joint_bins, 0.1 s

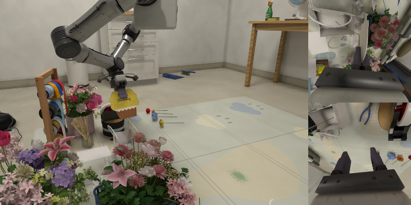R joints 41 53 -98 110 63 -54 33, 251 -214 333, -26 24 -94, 43 -84 -33, 54. L joints 60 1 -125 104 77 -85 141, 178 30 379, -27 45 -85, -38 76 53, 0. Torso joints 10. Base. Camera -52 1120 735, 6 -94 -34, -100 -6 -1

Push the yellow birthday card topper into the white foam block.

128 128 128 128 128 128 128 146 126 128 127 124 126 130 125 0 128 128 128 128
